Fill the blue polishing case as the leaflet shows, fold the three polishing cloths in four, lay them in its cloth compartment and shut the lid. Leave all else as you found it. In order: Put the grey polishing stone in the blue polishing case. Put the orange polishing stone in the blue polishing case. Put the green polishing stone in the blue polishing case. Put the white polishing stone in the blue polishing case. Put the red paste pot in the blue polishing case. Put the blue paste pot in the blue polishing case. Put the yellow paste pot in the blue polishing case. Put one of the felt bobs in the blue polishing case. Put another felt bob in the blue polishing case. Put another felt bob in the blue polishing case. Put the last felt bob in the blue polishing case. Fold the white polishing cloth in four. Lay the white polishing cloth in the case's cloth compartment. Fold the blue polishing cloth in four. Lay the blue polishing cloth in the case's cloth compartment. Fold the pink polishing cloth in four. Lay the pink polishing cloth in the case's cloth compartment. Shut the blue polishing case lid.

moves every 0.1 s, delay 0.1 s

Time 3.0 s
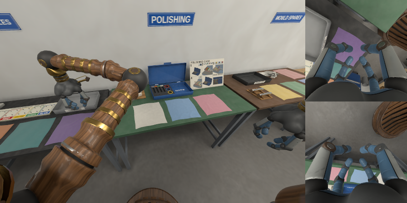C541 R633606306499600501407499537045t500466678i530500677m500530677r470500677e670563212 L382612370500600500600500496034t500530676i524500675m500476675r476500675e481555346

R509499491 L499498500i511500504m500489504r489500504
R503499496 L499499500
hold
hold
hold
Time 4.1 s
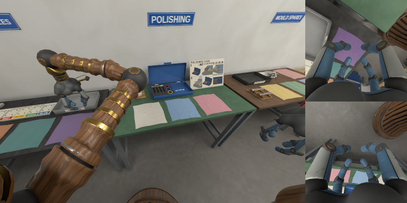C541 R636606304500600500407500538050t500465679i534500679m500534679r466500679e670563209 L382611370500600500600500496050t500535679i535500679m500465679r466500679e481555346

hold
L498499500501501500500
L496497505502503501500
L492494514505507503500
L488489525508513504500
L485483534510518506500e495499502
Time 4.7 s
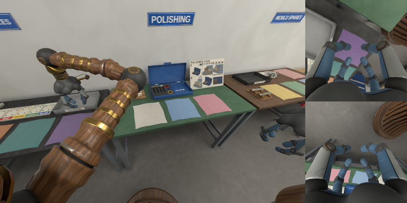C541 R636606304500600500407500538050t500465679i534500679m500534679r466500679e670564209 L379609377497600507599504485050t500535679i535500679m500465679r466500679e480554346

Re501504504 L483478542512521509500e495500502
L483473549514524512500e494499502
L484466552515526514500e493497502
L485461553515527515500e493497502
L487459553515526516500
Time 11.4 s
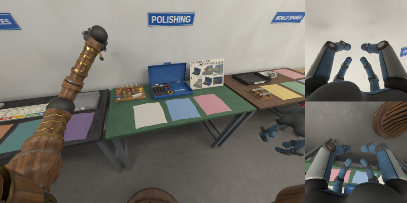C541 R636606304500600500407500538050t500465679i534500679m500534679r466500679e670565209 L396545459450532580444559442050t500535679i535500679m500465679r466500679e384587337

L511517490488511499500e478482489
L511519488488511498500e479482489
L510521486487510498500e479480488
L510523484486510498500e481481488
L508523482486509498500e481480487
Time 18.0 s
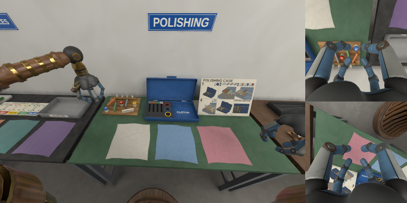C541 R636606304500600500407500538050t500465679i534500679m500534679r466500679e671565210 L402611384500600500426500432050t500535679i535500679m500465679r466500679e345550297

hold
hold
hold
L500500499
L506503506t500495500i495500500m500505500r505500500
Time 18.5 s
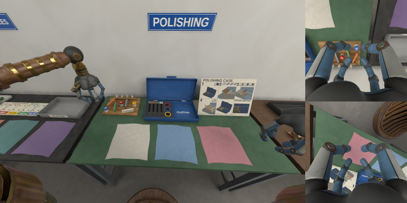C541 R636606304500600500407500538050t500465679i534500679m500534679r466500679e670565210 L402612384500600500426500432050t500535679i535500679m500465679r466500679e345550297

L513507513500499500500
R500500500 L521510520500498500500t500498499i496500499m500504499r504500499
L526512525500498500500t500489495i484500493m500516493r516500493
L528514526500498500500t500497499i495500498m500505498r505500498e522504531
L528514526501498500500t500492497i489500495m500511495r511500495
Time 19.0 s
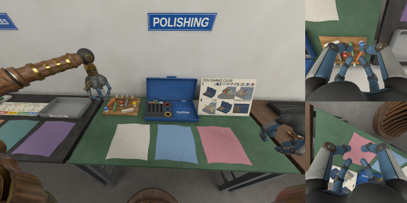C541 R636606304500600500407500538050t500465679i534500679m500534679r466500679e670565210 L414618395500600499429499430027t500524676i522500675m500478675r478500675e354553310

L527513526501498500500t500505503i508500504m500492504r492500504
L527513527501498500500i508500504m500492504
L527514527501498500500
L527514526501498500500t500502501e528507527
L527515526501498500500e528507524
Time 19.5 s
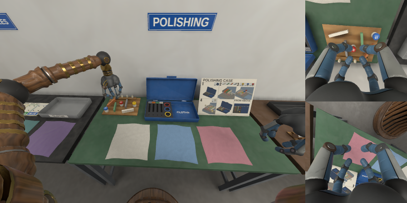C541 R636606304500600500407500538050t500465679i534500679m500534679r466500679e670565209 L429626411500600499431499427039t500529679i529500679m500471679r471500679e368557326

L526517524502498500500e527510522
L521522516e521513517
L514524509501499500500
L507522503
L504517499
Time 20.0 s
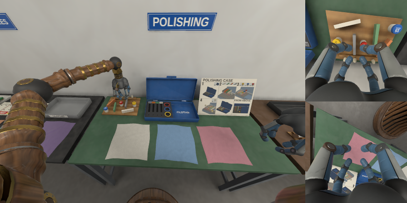C541 R636606304500600500407500538050t500465679i534500679m500534679r466500679e670565209 L439638419500600499433499426039t500529679i530500679m500470679r471500679e378564335

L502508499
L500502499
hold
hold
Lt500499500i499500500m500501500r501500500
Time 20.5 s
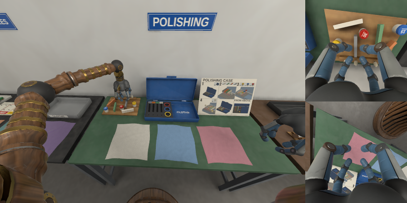C541 R636606304500600500407500538050t500465679i534500679m500534679r466500679e670565209 L440640419500600500433500426039t500529679i530500679m500470679r471500679e378565335

L499503501t500497499i497500499m500503499r503500499
L499506504t500492496i488500495m500512495r512500495
L499510507t500498499i497500499m500503499r503500499
L499513508t500494498i491500496m500509496r509500496
L499514507t500502501i502500501m500498501r498500501e508507505
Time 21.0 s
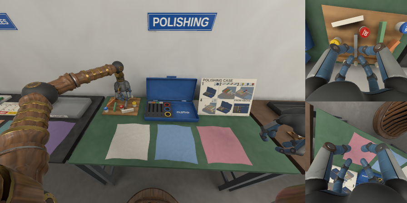C541 R636606304500600500407500538050t500465679i534500679m500534679r466500679e670565209 L440644422500600500433500426026t500524677i522500676m500478676r478500676e381568336

L499515507501501500500t500504502i505500503m500495503r495500503e508507505
L499516504e506509504
L499516501e503509501
L499511500
L499507499
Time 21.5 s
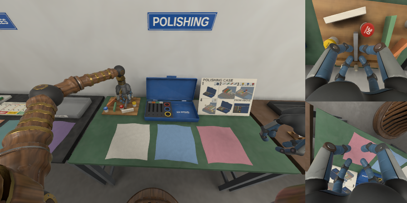C541 R636606304500600500407500538050t500465679i534500679m500534679r466500679e670565209 L440653425500600500433500426035t500528679i527500679m500473679r473500679e383572337

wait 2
L499499499
hold
Lt500497500i497500500m500503500r503500500
Lt500495500i495500500m500505500r505500500
Lt500495500i495500500m500505500r505500500
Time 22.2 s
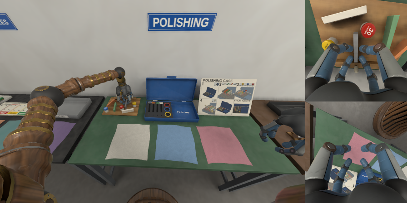C541 R636607304500600500407500538050t500465679i534500679m500534679r466500679e670565209 L440654424500600500433500426030t500525679i525500679m500475679r475500679e383573337

Lt500495500i494500500m500506500r506500500
Lt500495500i494500500m500506500r506500500
Lt500495500i499500499m500501499r503500499
Lt500495497i491501495m499509495r508500495
Lt500491494i483501490m499517490r516499490
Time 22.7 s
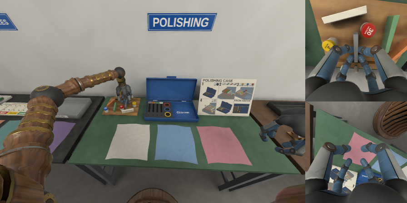C541 R636607304500600500407500538050t500465679i534500679m500534679r466500679e670565209 L440654424500600500433500426021t500519679i521499679m501479679r481501679e383573337

Lt500487491i477501486m499523486r521499487
Li479503488m498520488r519497489
Lt500490494i486506492m495513493r513494493
Lt500491495i487508493r511491494
Li486509492m494512493
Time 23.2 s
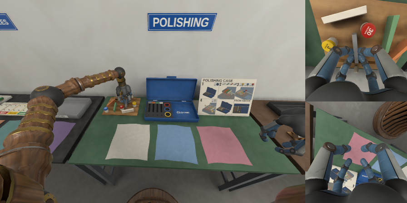C541 R636607304500600500407500538050t500465679i534500679m500534679r466500679e670565209 L440654424500600500433500426014t500518677i516496677m503484677r485504676e383573337

Li486510492m494513493r512491494
hold
L499498499i486511492m493513493r512489493
L499490499
L499480499t500492496i489512494m492510495r509488495
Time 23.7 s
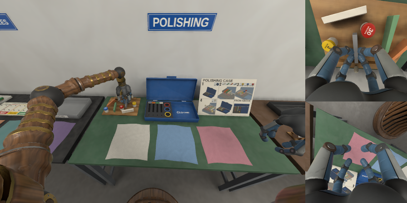C541 R636607304500600500407500538050t500465679i534500679m500534679r466500679e670565209 L440653424500600500433500426014t500518677i516496677m503484677r485504677e382572337

L500470499
L502465497t501491495i488512493m491511494r510488494e502482501
L512471492500502499500t501490494i486513491m491513492r512487493e504485503
L524481487499504499500t501488493i484514490m491515491r514487491e507491503
L532491483499504500500t501488492i483515489m490516490r515486490e511494506
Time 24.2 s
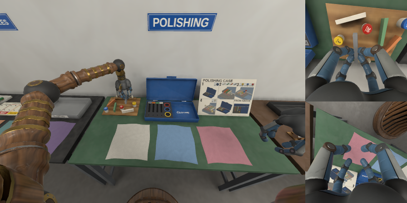C541 R636606304500600500407500538050t500465679i534500679m500534679r466500679e670565209 L446638422501600500430501428014t500518677i516497677m503484677r485503677e383564338

L533497482500504500500t501488492
L534496482500505500500t501488493r514485491
L533500481499505500500
L534499484499505500500e517499509
L536499486500504499500t501488493m489516491e519497510
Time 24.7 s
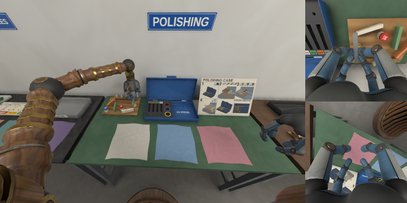C541 R636606304500600500407500538050t500465679i534500679m500534679r466500679e670565209 L467637411500600500424500435014t500518677i516497677m503484677r485503676e389563341

L537498490
L537499492
L537500494t501487493m488516491r515486491
L536501495t501487493e529502512
L532505496t501487492m487516490e528502511
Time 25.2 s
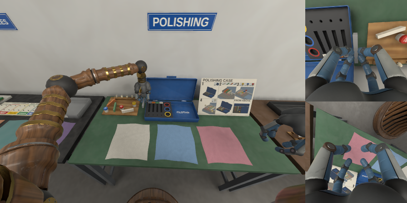C541 R636606304500600500407500538050t500465679i534500679m500534679r466500679e670565209 L486638408500600500423500436014t500518677i516497677m503484677r485503677e402564347

L525509496t501488493e522505508
L513513497t501488493m487516490
L503513498t501488493m486516490
L498507499t501487493
Lt501487492
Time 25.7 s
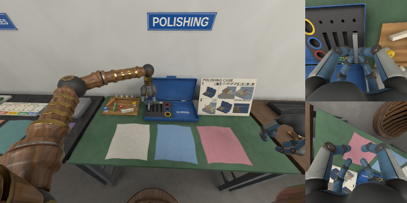C541 R636606304500600500407500538050t500465679i534500679m500534679r466500679e670564209 L493643407500600500423500436014t500518677i516497677m503484677r485504677e407567348

Lt502487492
Lt502487492
L500499499t502487492
L500501499t502487492
L499502498t502487492
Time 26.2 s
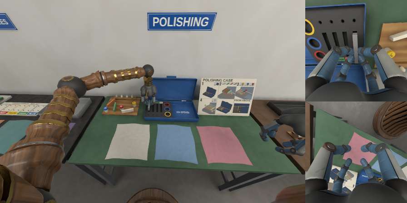C541 R636606304500600500407500538050t500465679i534500679m500534679r466500679e670565209 L494644408501600500423501436014t500517677i516497677m503484677r485504677e407567349

L499503498500500501500t502487492
L500504498t502487492
L501503499t502487492
L500502499t502487492
Lt502487492
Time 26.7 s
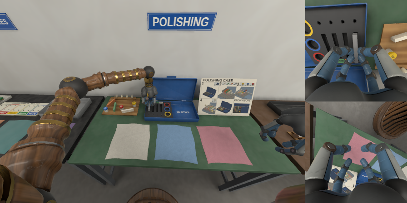C541 R636606304500600500407500538050t500465679i534500679m500534679r466500679e670565209 L494646407500600500423500436014t500517677i516497677m503484677r485504677e408568349

Lt502487492
Lt502487492
Lt502487492
Lt502487492
L498499499t502487492
Lt502487492
Lt502487492
Lt502487492
Lt502487492
Lt502487492
L499500499t502487492
L499502499t502487492
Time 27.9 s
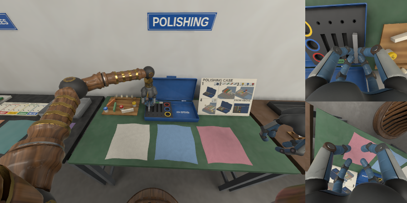C541 R636606304500600500407500538050t500465679i534500679m500534679r466500679e670565209 L494646407500600500423500436014t500517677i516497677m503484677r485504677e407568349

L499503499t502487492
L499504499t502487492
L499504499t502486492
L499504499t502486492
L499503499500499500500t502486492
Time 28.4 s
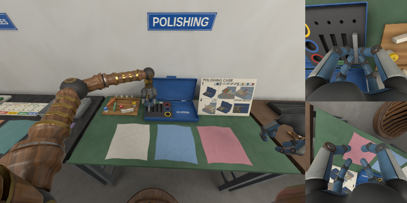C541 R636606304500600500407500538050t500465679i534500679m500534679r466500679e670565209 L494648407500600500423500436014t500517677i516497677m503484677r485504677e407570349

L499502499t502486491
Lt502486491
Lt502486491
Lt502487492
Lt502487492
Lt502487492
L498498499t502486492
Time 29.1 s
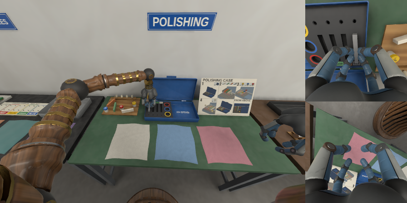C541 R636606304500600500407500538050t500465679i534500679m500534679r466500679e670565209 L494650407500600500424500435014t500517677i516497677m503484677r485504677e408570349

Lt502486492
Lt502486492
Lt502486492
Lt502486491
Lt502486491
Lt501493496i491504496m496508496r508496496
Lt500500501i499500500m500501500r501500500
Lt500501500i501500500m500499500r499500500
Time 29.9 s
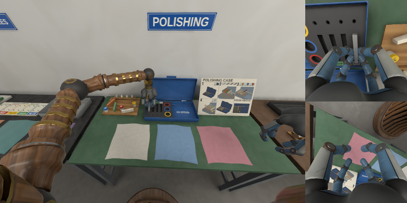C541 R636606304500600500407500538050t500465679i534500679m500534679r466500679e670565209 L494649407500600500424500435016t500519678i517495678m504483678r484505677e407570349

Lt500501500i501501500m499498500r498499500
Lt500502499i502501499m499498499r497499499
Lt500502499i502501499m499498499
Lt500503499i503502499m499497500r497499500
Lt500502500m499498500
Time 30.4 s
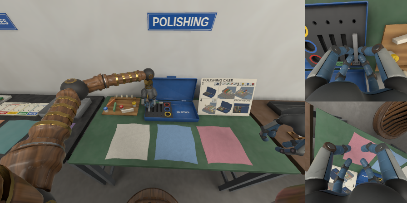C541 R636606304500600500407500538050t500465679i534500679m500534679r466500679e670565209 L494649407500600500424500435022t500522677i520496677m503480677r481504676e407570349

Lt500500501i501501500
Lt500499500
hold
hold
L499489499e502493501
L497478499e502487501
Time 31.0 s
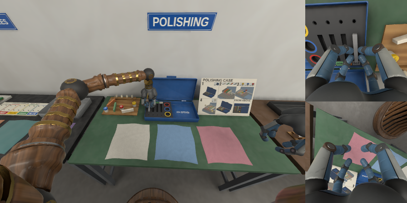C541 R636606304500600500407500538050t500465679i534500679m500534679r466500679e670565209 L494648407500600500424500435023t500521677i521497677m503479677r480504677e407569349

L489471499500501500500t500501501i501501501m499498501r498499501e496484499
L479471501500502500500t500505501i505502501m498494501r494498501
L467480502500503500500t500506502i506502502m498494502r493497502
L458493503500503500500m499495501e473497489
L454499504500503500500i503501501e472500488
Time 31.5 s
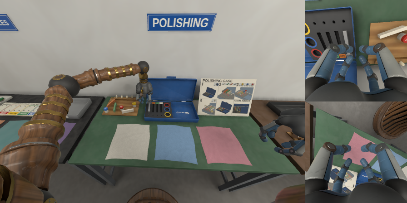C541 R636606304500600500407500538050t500465679i534500679m500534679r466500679e670565209 L480637409499600500421500438034t500527679i526499678m501474678r473501678e397563345

L454498504500503500500t500501500e475500489
L455498504499503500500e476500488
L455499505500504500500r499500500e476501487
L455499507500505500500e479502488
L456499508500505500500e482501489
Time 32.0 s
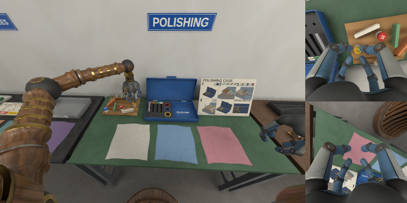C541 R636606304500600500407500538050t500465679i534500679m500534679r466500679e670565209 L453636412500600500416500445036t500528679i528500679m501472679r472500679e382563337

L456499509500505500500e484502490
L456499509500506500500e486501491
L456500509500506501500e488501492
L456499509500505501500e489502492
L456499509500505500500e488500490
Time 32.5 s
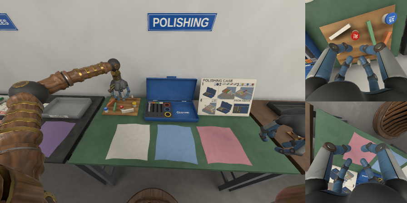C541 R636607304500600500407500538050t500465679i534500679m500534679r466500679e670565209 L432637417500600500411500454036t500528679i528500679m501472679r472500679e373564331

L455500508501506500500
L456498509501506500500
L457501509500505501500
L465509507500504501500e496505496
L475517504500503500500e497507497
